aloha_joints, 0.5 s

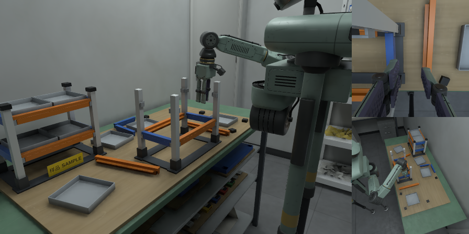R joints 88 106 -59 122 118 -103 41, 558 -133 192, 8 0 -100, 0 -100 0, 33. Torso joints 614. Base. Camera 1 809 461, 57 -76 -31, -80 -60 -1
[1.544, 1.851, -1.029, 2.123, 2.060, -1.792, 0.724, 0.28, 0.614, 0.000, 0.000, 0.000]

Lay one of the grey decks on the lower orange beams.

[1.711, 1.825, -1.187, 2.039, 1.962, -1.741, 0.427, 0.28, 0.615, 0.000, 0.000, 0.000]
